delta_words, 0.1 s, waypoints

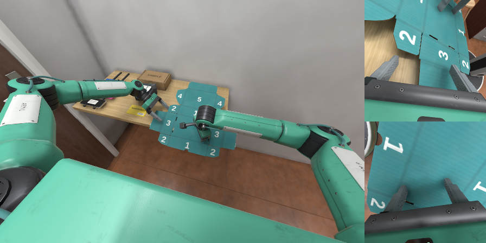R 94 566 382, 1 96 29, -33 -27 91, 79. L -110 554 512, 71 63 -31, -30 -14 -95, 110. Base. Head 15 51. Camera 586, 0 78 63, 100 0 0

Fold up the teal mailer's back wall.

R down 6 away 1 tipaway 1 tipleft 1 L right 51 near 17 tipaway 0 B500500500
